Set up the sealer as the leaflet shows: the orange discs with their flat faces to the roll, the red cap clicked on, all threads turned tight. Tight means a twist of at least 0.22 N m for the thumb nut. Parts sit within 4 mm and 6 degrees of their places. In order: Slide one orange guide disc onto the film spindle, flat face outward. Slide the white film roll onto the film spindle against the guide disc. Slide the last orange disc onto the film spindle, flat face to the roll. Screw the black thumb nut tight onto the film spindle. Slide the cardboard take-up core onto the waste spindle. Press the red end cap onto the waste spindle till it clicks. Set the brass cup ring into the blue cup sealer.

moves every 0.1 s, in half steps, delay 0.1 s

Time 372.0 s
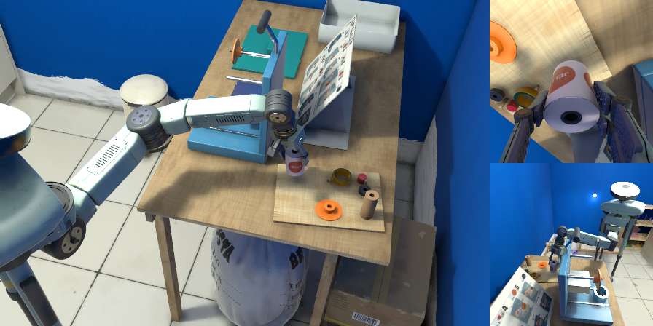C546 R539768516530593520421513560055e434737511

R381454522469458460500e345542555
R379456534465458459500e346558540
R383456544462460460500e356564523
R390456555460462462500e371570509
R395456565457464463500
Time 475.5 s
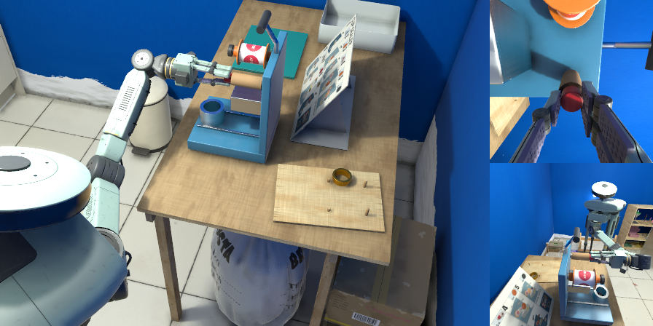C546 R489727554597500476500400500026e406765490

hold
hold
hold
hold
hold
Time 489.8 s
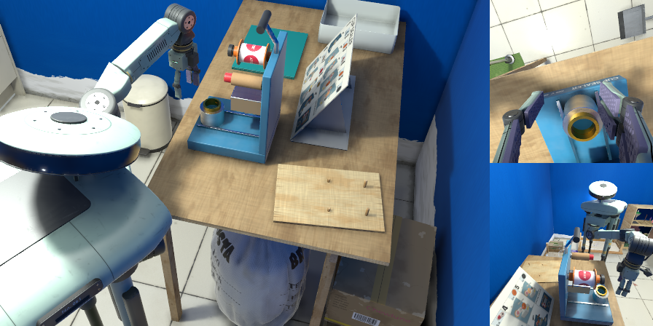C546 R455755580500600500549500587071e409721507

R455496510
R477498505
R493498502
hold
hold
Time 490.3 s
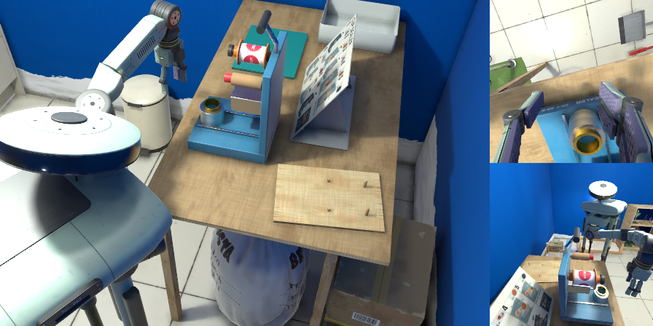C546 R446754582500600500549500587071e406721506

hold
hold
hold
hold
hold
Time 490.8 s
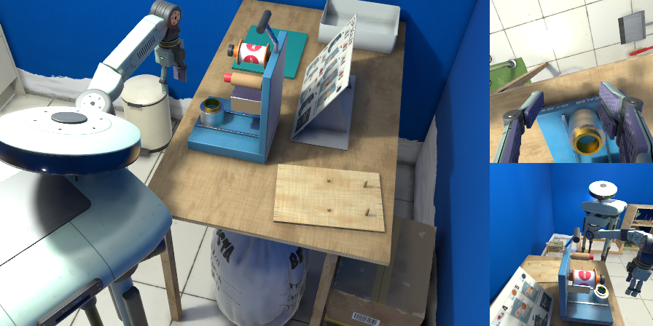C546 R446754582500600500549500587071e406721506

hold
hold
hold
hold
hold
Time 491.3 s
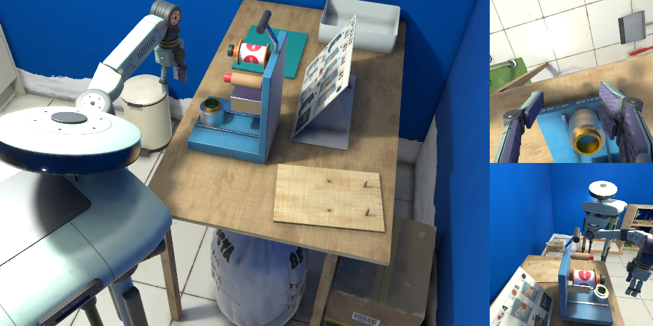C546 R446754582500600500549500587071e406721506

done
